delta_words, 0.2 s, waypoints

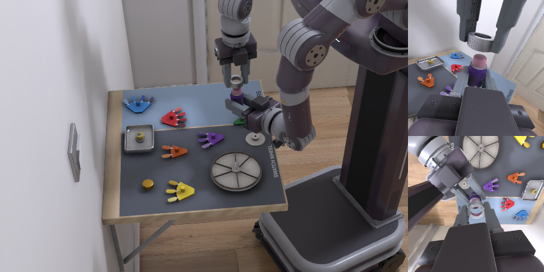R 46 1030 1258, 1 100 1, -96 1 -27, 36. L 45 1109 1263, -66 14 73, 74 0 67, 33. Base. Camera 1244, -2 70 71, 100 3 0

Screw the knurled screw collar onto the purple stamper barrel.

R right 1 down 10 away 1 close 10 L right 0 tipaway 0 close 33 B500500500
